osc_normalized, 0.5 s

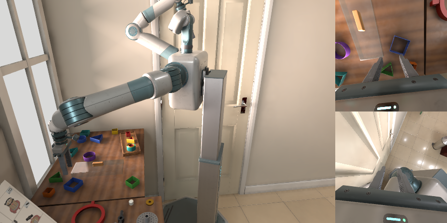R 107 -313 736, -32 -26 -91, -63 77 0, 41. L 595 450 93, 0 0 -100, -41 91 0, 57. Base. Camera -245 1166 807, 31 -87 -38, -94 -33 -2

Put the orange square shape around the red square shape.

[0.000, 0.000, 0.000, 0.000, 0.000, 0.000, 0.35, 0.170, 0.568, -0.133, 0.003, 0.001, -0.245, 0.11, 0.000, 0.000, 0.000]
